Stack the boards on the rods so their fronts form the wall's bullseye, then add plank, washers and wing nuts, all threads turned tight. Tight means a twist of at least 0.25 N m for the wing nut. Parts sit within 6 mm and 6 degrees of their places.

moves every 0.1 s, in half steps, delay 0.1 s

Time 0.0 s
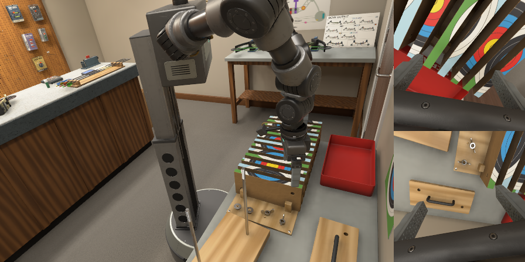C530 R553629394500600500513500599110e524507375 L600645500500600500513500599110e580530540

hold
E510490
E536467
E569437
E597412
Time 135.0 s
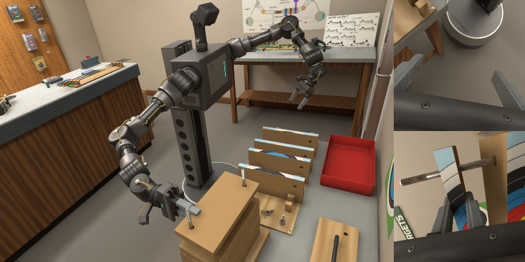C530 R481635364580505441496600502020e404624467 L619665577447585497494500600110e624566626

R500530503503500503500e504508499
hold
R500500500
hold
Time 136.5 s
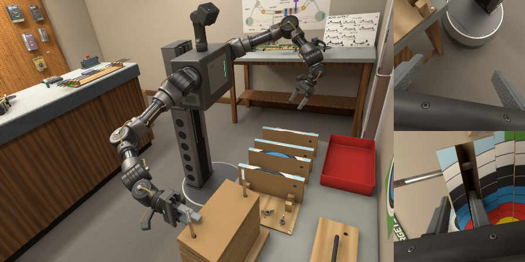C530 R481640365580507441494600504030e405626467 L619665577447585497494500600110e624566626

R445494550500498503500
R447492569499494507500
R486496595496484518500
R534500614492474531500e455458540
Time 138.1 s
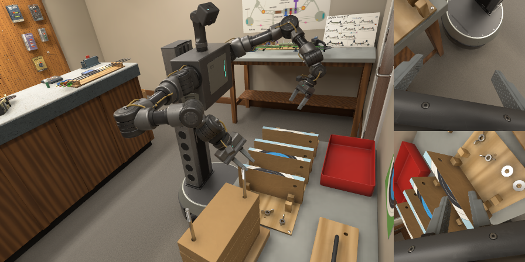C530 R530647431557582497429548448030e425593446 L619665577447585497494500600110e624566626

R608516569489460551500e722444462
R610516568491460550500e732418494
R608516566491460550500e732400528
R607518562489462548500e727400562
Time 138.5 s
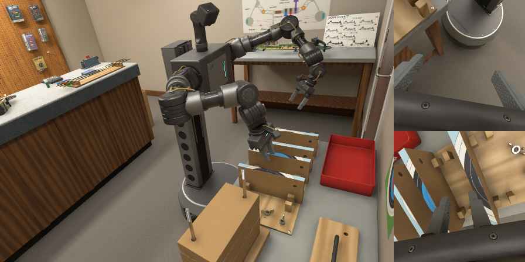C530 R552650445525597503435519427030e469581437 L619665577447585497494500600110e624566626

R603522558491470538500e705442577
R597528550492478526500e666480576
R566538536496488513500
R534540517
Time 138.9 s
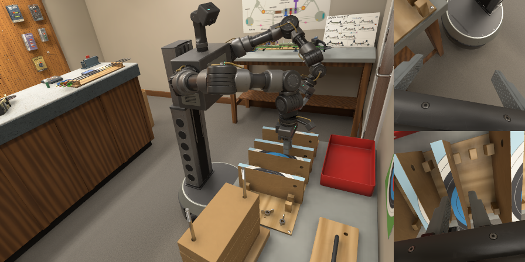C530 R574656456500600500448500414030e515569453 L620665577447585497494500600110e624566626

R509528506500500500500
hold
hold
hold
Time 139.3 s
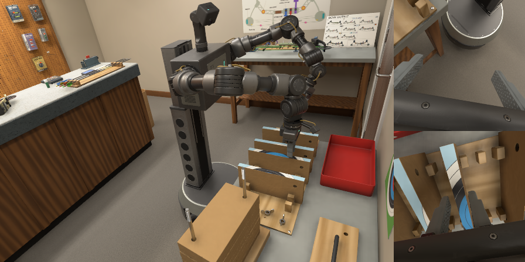C530 R575660457500600500448500414030e517572453 L619665577447585497494500600110e624566626

R501528499
R500554497
R499560499
R500540500
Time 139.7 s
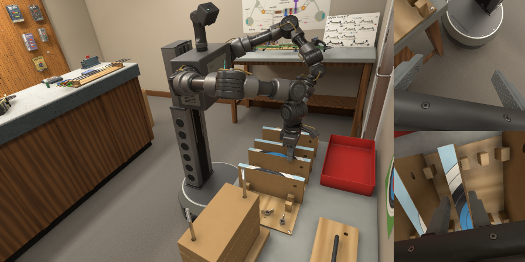C530 R575668457500600500448500414030e518577453 L619665577447585497494500600110e624566626

R500520503
R499506501
hold
R499500499500500500470
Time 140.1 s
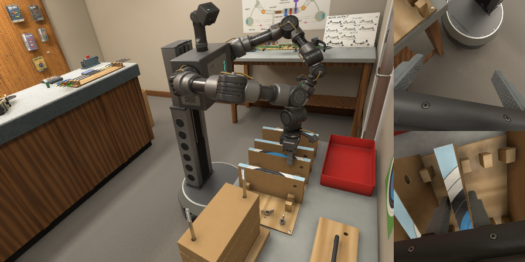C530 R575670457500600500448500414030e518578452 L619665577447585497494500600110e624566626

hold
R500500500
hold
hold
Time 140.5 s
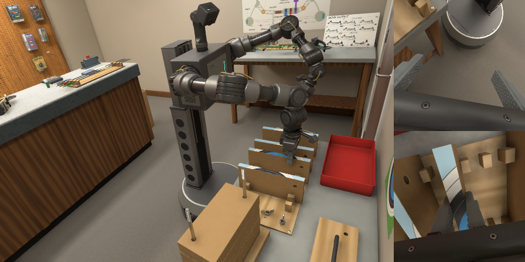C530 R575670457500600500448500414020e518578452 L619665577447585497494500600110e624566626

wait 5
R500500500
hold
hold
R500472500
R501438499
R501402499
R499382501e489414520
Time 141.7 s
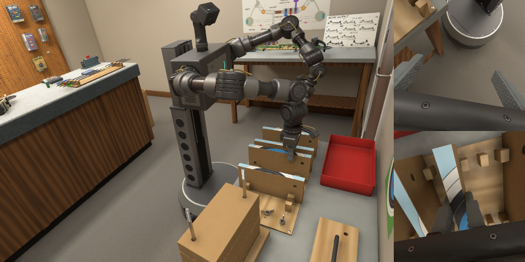C530 R575660456500600500448500414020e517572453 L620665577447585497494500600110e624566626

R499368501e485400527
R500368503504500499500e481400531
R497380509518506490500e455426509
R492398514531512480500
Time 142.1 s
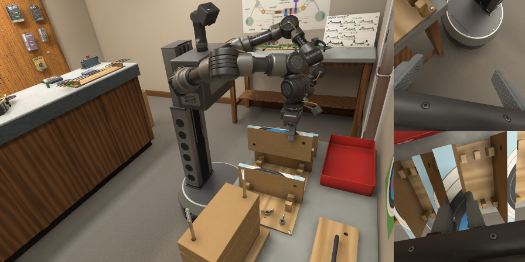C530 R575635457503600504448505415020e512554457 L620665577447585497494500600110e624566626

R476420513541522473500
R461438509545530468500
R441446498542538466500
R426446484538540464500
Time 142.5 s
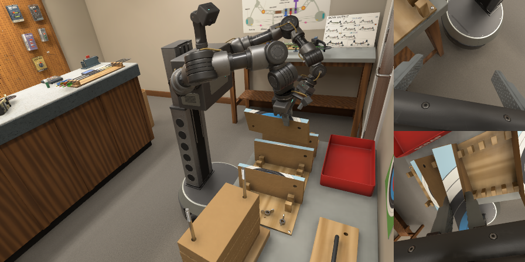C530 R568621459527592528437539433020e486558445 L620665577447585497494500600110e624566626

R412446467535538464500
R403452450532538461500
R397458439529538461500
R397464431525536460500
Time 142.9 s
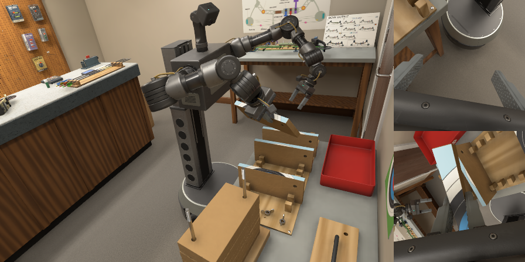C530 R552612452555576535436565458020e458569440 L620665577447585497494500600110e624566626

R399468423521536459500
R403474416519538457500
R410480409516538455500
R415486401515538453500e398592562
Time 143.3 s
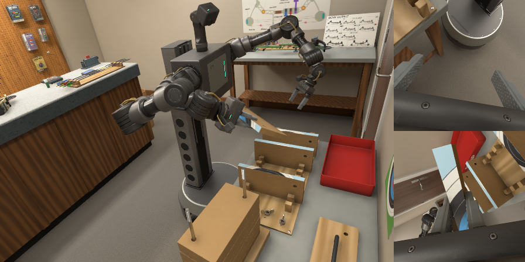C530 R532606436582551526451586484020e426590446 L619665577447585497494500600110e624566626

R421486392511538452500e419586560
R424486386508540452500e437578556
R424488384504540453500e453572552
R424488384499540458500e469566543
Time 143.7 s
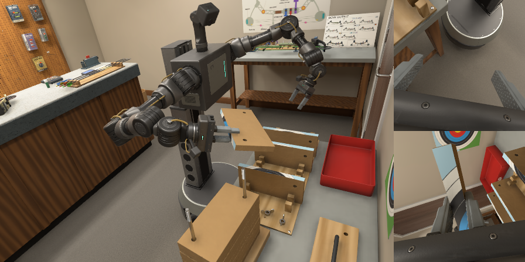C530 R514603411599516501484599500020e406610460 L619665577447585497494500600110e624566626

R422492382497540469500e483548528
R422494382497540480500e492528517
R422498382498542490500e496510507
R421502384500542497500e500504503
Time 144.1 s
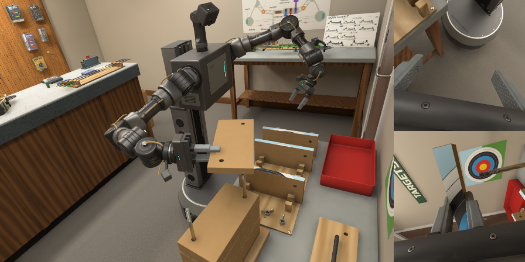C530 R497602387596500473500600500020e404617465 L619665577447585497494500600110e624566626

R424508389500546500500
R432516400500546500500
R450524426500538500500
R470526454500526500500
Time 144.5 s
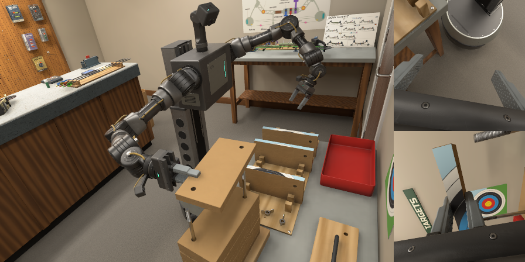C530 R483606367584500446500600500020e404618465 L619665577447585497494500600110e624566626

R487518479500514500500
hold
hold
hold
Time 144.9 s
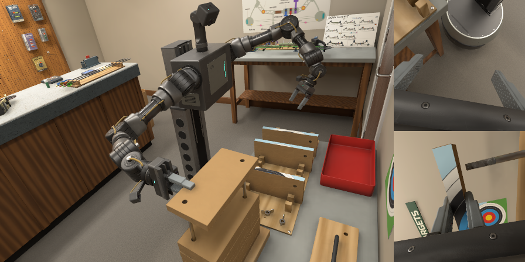C530 R481608365581500441500600500020e404619465 L619665577447585497494500600110e624566626

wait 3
R500498503500500497500
hold
hold
R501498501
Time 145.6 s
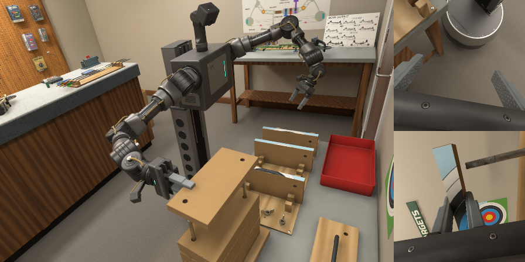C530 R482608365581500441500600500020e404619466 L619665577447585497494500600110e624566626

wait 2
R500506500
R500516500500500500500
R499526501
R499532501
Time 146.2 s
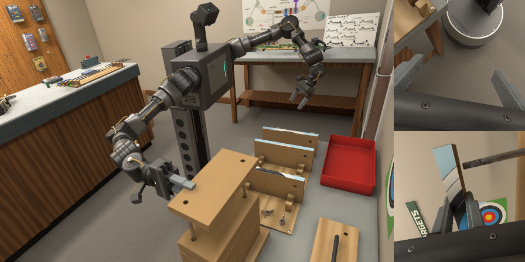C530 R482611365581500441500600500020e403620466 L619665577447585497494500600110e624566626

R499548501
R500566500501500501500e506526506
R500584500504500504500e506526506
R501586501506500508500e504520507
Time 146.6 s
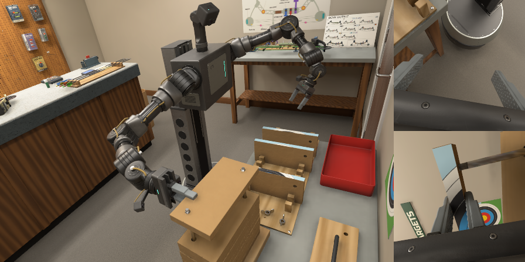C530 R481620365581500441500600500020e404623467 L619665577447585497494500600110e624566626

R500572503506500508500e503514506
R500550503503500506510
R500526500
hold
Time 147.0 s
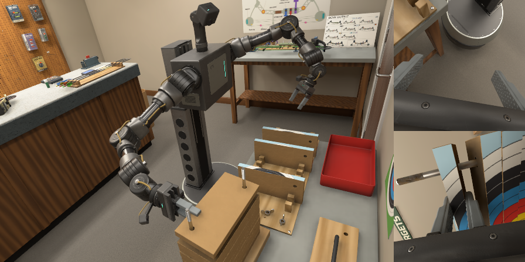C530 R482634365581506441495600503020e405626468 L619665577447585497494500600110e624566626

hold
hold
hold
R483496514
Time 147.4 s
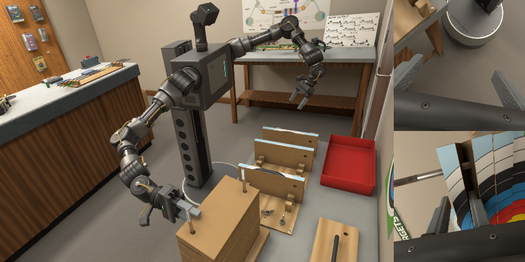C530 R482636365581507441494600504030e405627467 L619665577447585497494500600110e624566626

R466496529
R467496546500498503500
R484496560499494507500
R517500580496484518500
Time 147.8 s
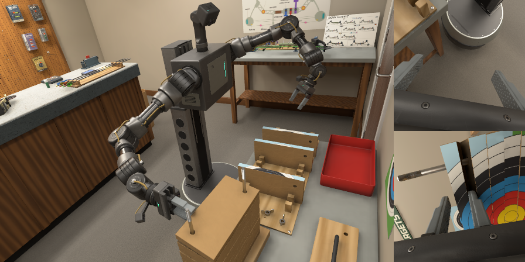C530 R477635371581508442493600504030e399627474 L619665577447585497494500600110e624566626

R545506597493474533500e468460519
R564508601492464543500e479444499
R568510600491460547500e490436485
R572512595491458550500e504428467
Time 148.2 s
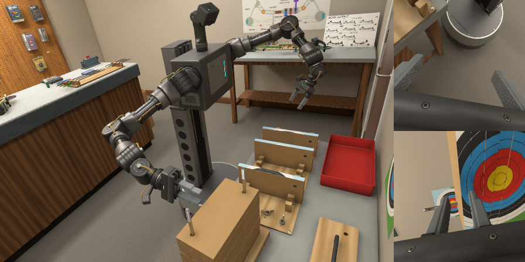C530 R483636387586521453474597498030e394620477 L619665577447585497494500600110e624566626

R573514591491460550500e516430457
R577514587491458550500e535432442
R580514581491458550500e551442433
R582514574491460550500
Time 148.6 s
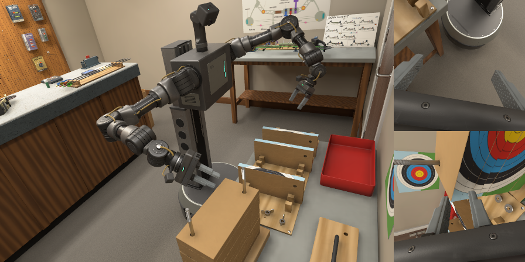C530 R500639408583552478444580478030e399604466 L619665577447585497494500600110e624566626

R584516568491460550500
R586518561491460550500
R588516555491460550500
R590518548489460548500
